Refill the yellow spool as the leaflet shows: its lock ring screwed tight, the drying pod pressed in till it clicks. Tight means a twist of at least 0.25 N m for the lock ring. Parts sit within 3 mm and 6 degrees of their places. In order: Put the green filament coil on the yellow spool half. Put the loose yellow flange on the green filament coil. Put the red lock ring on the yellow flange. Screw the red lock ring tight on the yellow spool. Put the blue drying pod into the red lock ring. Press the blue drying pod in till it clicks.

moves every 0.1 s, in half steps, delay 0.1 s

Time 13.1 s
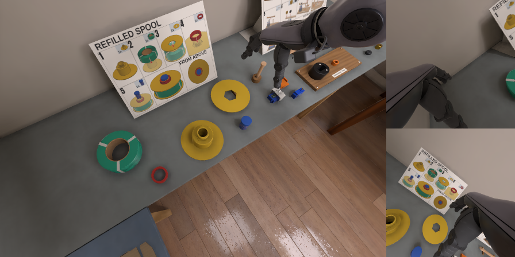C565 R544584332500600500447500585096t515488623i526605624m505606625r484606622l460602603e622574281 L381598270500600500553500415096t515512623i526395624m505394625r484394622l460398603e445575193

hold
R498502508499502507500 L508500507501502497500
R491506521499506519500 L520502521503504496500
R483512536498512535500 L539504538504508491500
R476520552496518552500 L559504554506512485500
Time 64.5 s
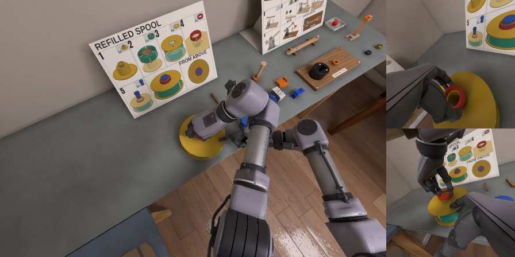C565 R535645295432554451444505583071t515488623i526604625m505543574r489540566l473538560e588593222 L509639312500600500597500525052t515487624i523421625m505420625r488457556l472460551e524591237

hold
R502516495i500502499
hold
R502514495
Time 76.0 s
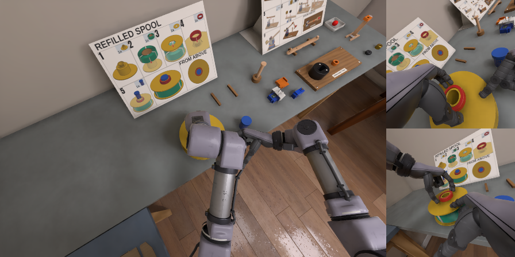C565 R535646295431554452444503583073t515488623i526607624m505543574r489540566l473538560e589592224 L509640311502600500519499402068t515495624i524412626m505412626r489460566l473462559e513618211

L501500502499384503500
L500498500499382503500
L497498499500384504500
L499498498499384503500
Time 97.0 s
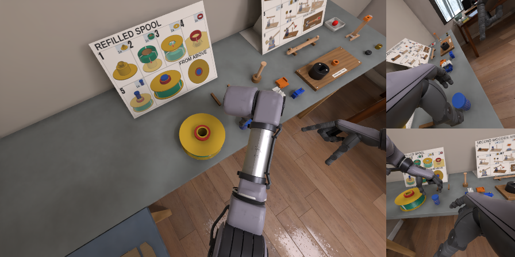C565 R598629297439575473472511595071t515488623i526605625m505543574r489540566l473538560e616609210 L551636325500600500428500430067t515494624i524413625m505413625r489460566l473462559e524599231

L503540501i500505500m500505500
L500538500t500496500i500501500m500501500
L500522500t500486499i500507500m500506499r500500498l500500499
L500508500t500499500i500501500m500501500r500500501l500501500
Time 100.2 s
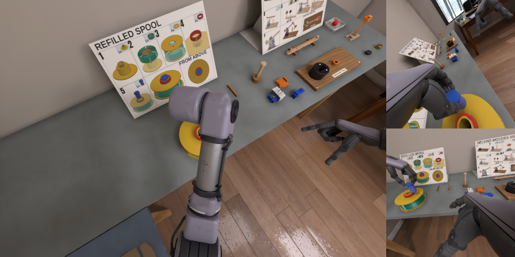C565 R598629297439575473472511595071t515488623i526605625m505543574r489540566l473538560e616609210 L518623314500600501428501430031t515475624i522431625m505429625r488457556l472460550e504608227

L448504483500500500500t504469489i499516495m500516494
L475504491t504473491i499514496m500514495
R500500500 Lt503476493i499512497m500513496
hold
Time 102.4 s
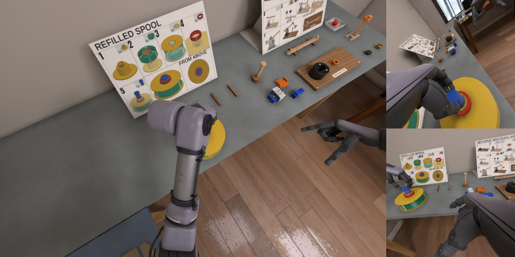C565 R598629297439575473472511595071t515488623i526605625m505543574r489540566l473538560e616609210 L509631311500600500428500430032t515476624i522431625m505429625r488457556l472460550e492613222

L501510502
L500510500
L500510500
L501510502
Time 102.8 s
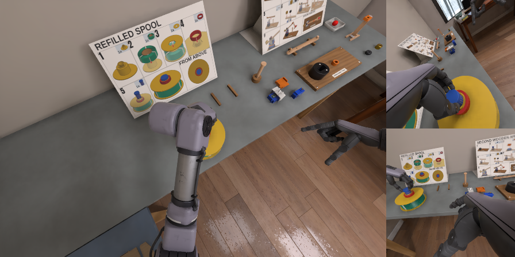C565 R598629297439575473472511595071t515488623i526605625m505543574r489540566l473538560e616609210 L509634311500600500428500430032t515476624i522431625m505429625r488457556l472460550e492613221

L501510502
L500510500
L500510500t503471491i499514496m500514495
L500512500t502475493i499512497m500512496
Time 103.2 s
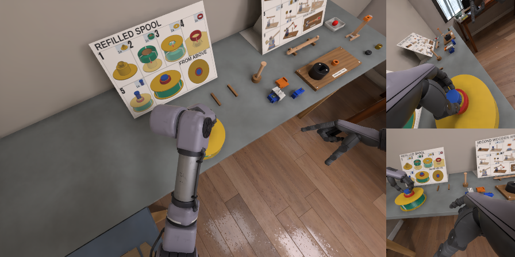C565 R598629297439575473472511595071t515488623i526605625m505543574r489540566l473538560e616609210 L509636311500600500428500430032t515476624i522431625m505429625r488457556l472460550e493614220

L501510502
Lt503473492i499513497m500513496
Lt502475492i499512497m500512496
Lt503471490i499513496m500513495
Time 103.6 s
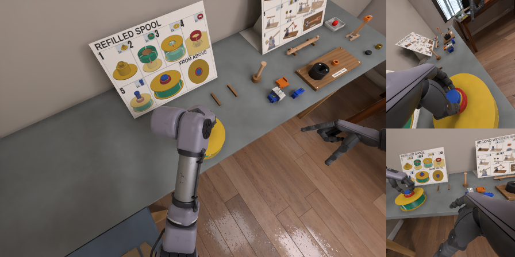C565 R598629297439575473472511595071t515488623i526605625m505543574r489540566l473538560e616609210 L509637311500600500428500430031t515476624i522431625m505429625r488457556l472460550e493614220

L500500500t503468489i499515496m500515495
Lt501483496i499508498m500508497
Lt500501500i500500501m500501500
Li500499500m500499500
Lt500501500
Li500499500m500499500
Lt500501500i500499500m500499500
Lt500504500i501495500m500495500
Lt500507500i501494500m500494500r500502504l500501504
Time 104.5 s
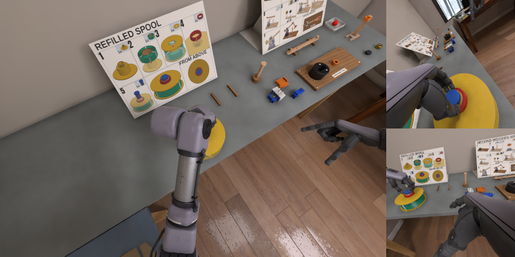C565 R598629297439575473472511595071t515488623i526605625m505543574r489540566l473538560e616609210 L509637311500600501428500430037t515479625i523429626m505427626r488457556l472460550e493614220

Lt500505500m500496500r500503506l501502506
Lt500502500m500499500r500503507l501502506
Lt500499500r500501506l500501504
Ll500501503
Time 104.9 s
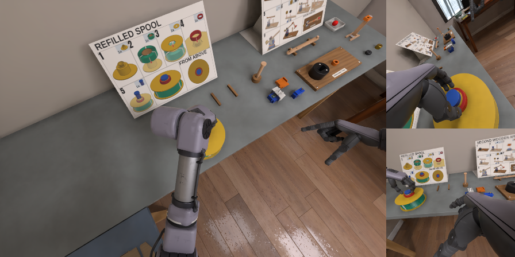C565 R598629297439575473472511595071t515488623i526605625m505543574r489540566l473538560e616609210 L509637311500600501428500430047t515485625i523423626m505422626r489460563l473462557e493614220

L500492500
L500478500r500500501
L493474495l500500501
L482482483
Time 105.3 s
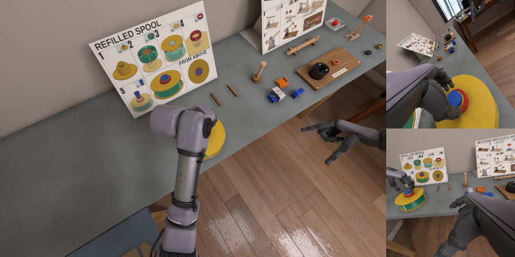C565 R598629297439575473472511595071t515488623i526605625m505543574r489540566l473538560e616609210 L509635311500600501428501430046t515484625i523423626m505422626r489460566l473463559e492614220

L474492478
L478502480
L486506487
L493512495
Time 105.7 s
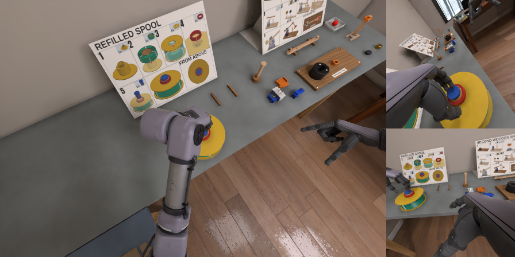C565 R598629297439575473472511595071t515488623i526605625m505543574r489540566l473538560e616609210 L504633307500600501428501430046t515484625i523423626m505422626r489460566l473463560e488615218

L497514499
L500514500
L500512500
Li500499500
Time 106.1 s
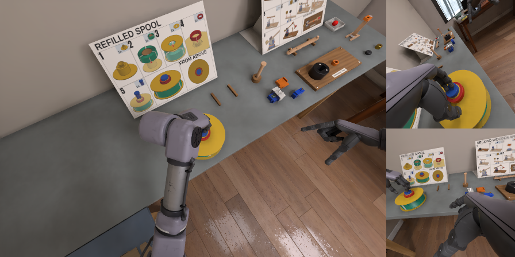C565 R598629297439575473472511595071t515488623i526605625m505543574r489540566l473538560e616609210 L504635307501600501428501430045t515484625i523424626m505423625r489460566l473463560e487616216

L499510498
Lm500499500
Li500498500
L499502498
L499486498i500497500
L499464498t500503499i501495500m500496500
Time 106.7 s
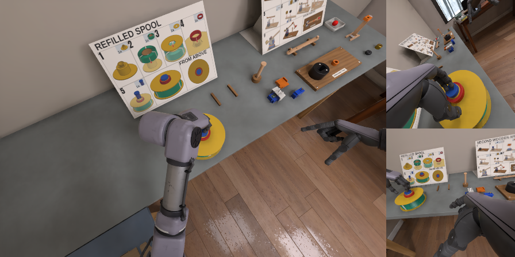C565 R598629297439575473472511595071t515488623i526605625m505543574r489540566l473538560e616609210 L504635307501600501428501431046t515484625i523423625m505423625r489460566l473463560e486616216

L497442499502500499500t500506500i501493500m500493500
L490428494506500494500t500510500i501492500m500491500
L479418486513500486500t500511500i501491500m500490500
L476426481516500482500t500511500i501490500m500489500
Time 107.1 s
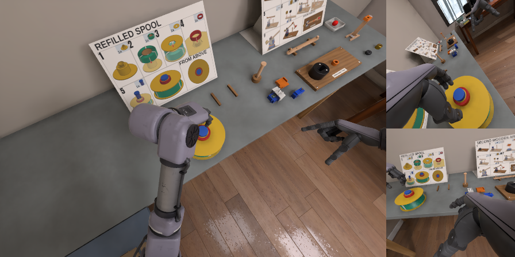C565 R598629297439575473472511595071t515488623i526605625m505543574r489540566l473538560e616609210 L503622306504600504428506430062t515491625i524414625m505415625r489460566l473463560e484614218

L482446483513500486500t500511500i501489500m500489500
L491468491509502491500t500509500m500492500
Lt500505500
L500498500499500498500
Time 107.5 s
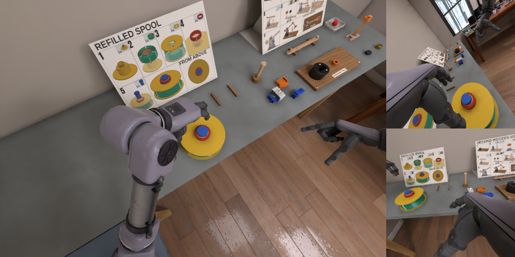C565 R598629297439575473472511595071t515488623i526605625m505543574r489540566l473538560e616609210 L500612303512598513429518432087t515504624i525403625m505402625r489460566l473463560e470612215

hold
hold
hold
hold
